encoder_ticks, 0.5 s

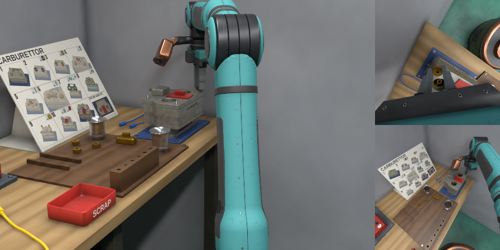R joints 27 12 83 0 85 -105, 703 -330 127, 0 0 -100, -98 21 0, 23. Camera -737 672 539, 80 -53 -30, -55 -83 0
2357,2185,2988,2046,3017,852,23

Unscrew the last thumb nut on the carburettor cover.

2356,2186,2988,2046,3018,710,38
